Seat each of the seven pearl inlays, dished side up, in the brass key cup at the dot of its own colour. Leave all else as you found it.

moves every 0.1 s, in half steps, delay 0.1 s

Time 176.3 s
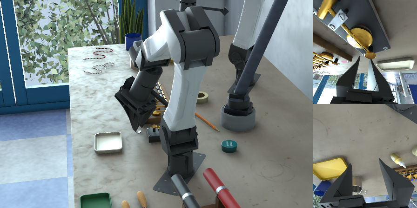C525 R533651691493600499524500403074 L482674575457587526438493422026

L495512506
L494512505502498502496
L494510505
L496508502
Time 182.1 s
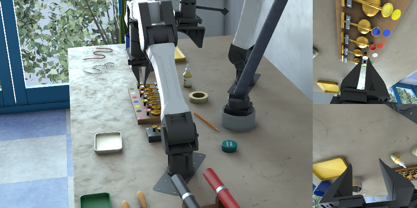C525 R533651691493600499524500403074 L484667637492598517401495484014

L499500516506502499512
hold
hold
hold
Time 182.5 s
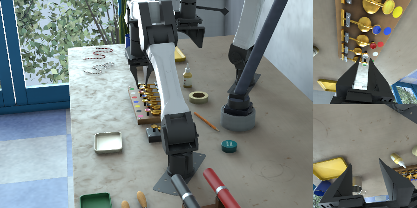C525 R533651691493600499524500403074 L484666639492598519401495484026

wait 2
L504486496
L505466486500502498500
L509446469500500500500
L514432449502500500540
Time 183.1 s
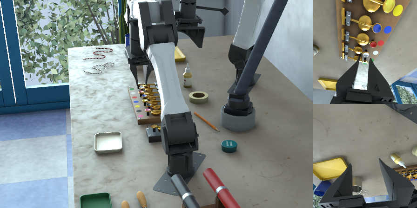C525 R533651691493600499524500403074 L484663638492598520401495484026

L516430428500500502540
L517438418498500500536
L515450422496500500500
L512462433
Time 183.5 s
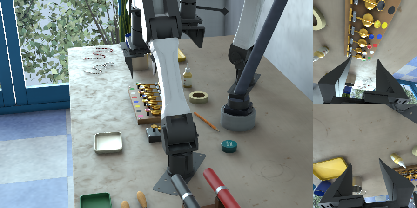C525 R533651691493600499524500403074 L486653627492597521401495484075

L510474449
L505484467496500500500
hold
L501496490
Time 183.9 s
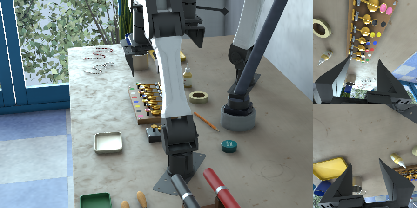C525 R533651691493600499524500403074 L488650621492598520401495484075

hold
hold
hold
L500496496
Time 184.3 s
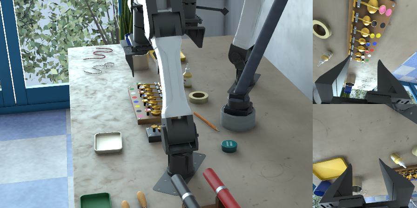C525 R533651691493600499524500403074 L488650621492598519401495484075

hold
hold
hold
hold
